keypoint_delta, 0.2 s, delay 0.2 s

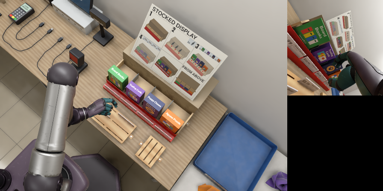R -91 1157 352, 72 69 -4, 53 -52 67, 40, tips 15 19 124, 23 74 125, 6 74 125, -10 40 66, -21 39 59. Base. Camera 1322, 6 94 35, 100 -7 0

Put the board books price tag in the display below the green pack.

R506474467502498503498501496t500500500i500500500m500500500r500500500l500500500 B500500500
